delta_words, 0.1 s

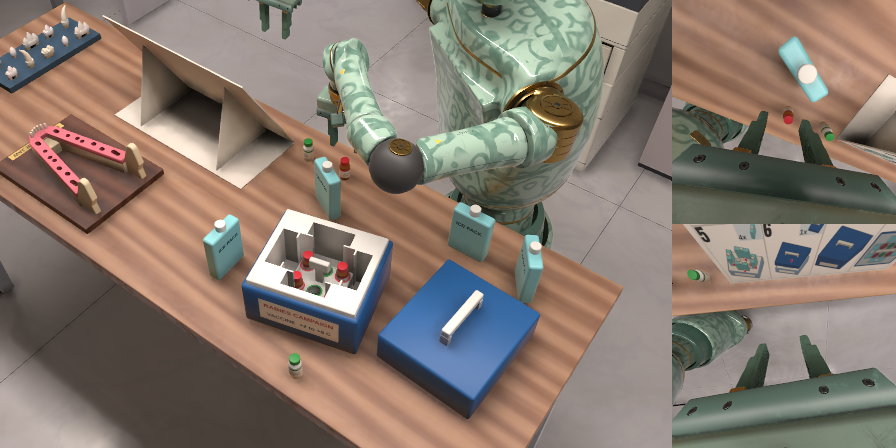R -137 998 1469, -5 100 0, -87 -5 48, 44. L 23 1072 1164, 1 100 -1, -91 1 42, 44. Base. Camera 1215, 0 75 66, 100 0 0

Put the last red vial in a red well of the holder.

R right 0 L down 38 away 33 ccw 4 B500500500
